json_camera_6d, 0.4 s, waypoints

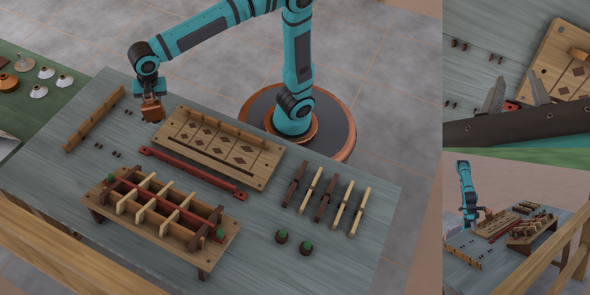R -241 -148 1441, 1 59 81, 99 -10 6, 36. Camera 1175, 0 -59 -81
{"arm": {"position": [-0.241, -0.148, 1.441], "rotation": [-0.119, -0.804, 0.583, 0.993, -0.102, 0.062], "gripper": 0.036}}

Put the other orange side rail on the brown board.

{"arm": {"position": [-0.399, -0.152, 1.448], "rotation": [0.409, -0.741, 0.532, 0.912, 0.330, -0.242], "gripper": 0.036}}
